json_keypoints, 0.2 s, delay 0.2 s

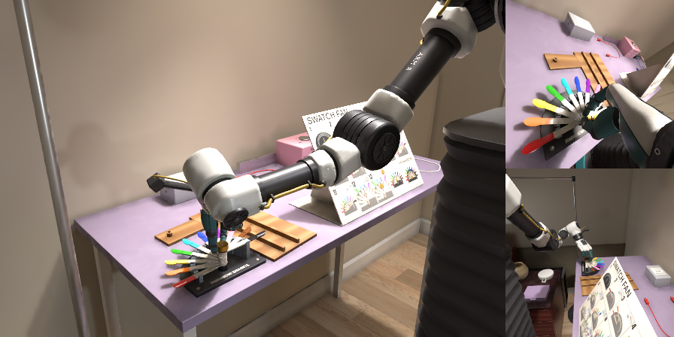R 463 -412 67, 1 0 -100, -71 -71 -1, 10, tips 19 35 122, 22 50 121, 8 70 126, -10 43 56, -22 42 51. Base. Camera 858 231 508, -57 -75 -34, -79 61 -1
{"arm": {"points": [462.2, -412.2, 187.3, 474.0, -401.8, 67.4, 452.8, -423.0, 67.2], "thumb": [18.5, 34.9, 122.3], "index": [22.0, 50.0, 121.0], "middle": [7.7, 69.7, 125.7], "ring": [-10.0, 43.1, 55.9], "little": [-21.9, 41.7, 50.8]}, "base": [0.0, 0.0, 0.000]}

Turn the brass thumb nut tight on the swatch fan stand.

{"arm": {"points": [455.4, -407.7, 187.1, 476.1, -387.0, 67.1, 435.0, -427.7, 67.0], "thumb": [15.5, 21.8, 124.3], "index": [23.1, 75.9, 125.8], "middle": [6.6, 72.3, 125.5], "ring": [-9.9, 38.9, 62.0], "little": [-21.9, 39.6, 55.3]}}
